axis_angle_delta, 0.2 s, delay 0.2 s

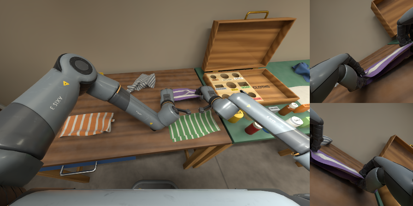R 596 -255 883, 48 13 -87, 87 4 49, 1, tips 16 40 123, 24 57 124, 6 58 126, -13 57 122. L 578 -81 882, 50 -9 -86, -87 -10 -49, 3, tips 17 -37 123, 24 -55 125, 6 -58 125, -13 -57 122. Base. Head 0 52. Camera 125 0 1416, 62 0 -79, 0 -100 0

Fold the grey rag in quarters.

right position: -1.3 -0.3 -0.1; rotation: -0.17 0.98 -0.07 7.0; gripper: 3.1; thumb: 0.1 -1.7 0.0; index: 0.1 1.3 0.1; middle: 0.0 1.2 -0.2; ring: -0.2 1.3 -0.1
left position: -1.5 0.0 -0.1; rotation: 0.06 1.00 0.04 7.0; gripper: 3.1; thumb: 0.0 1.3 0.1; index: 0.2 -1.6 0.0; middle: 0.0 -1.2 0.0; ring: -0.2 -1.3 -0.1
base: 0.0 0.0 0.0
head: 0.1 -0.1
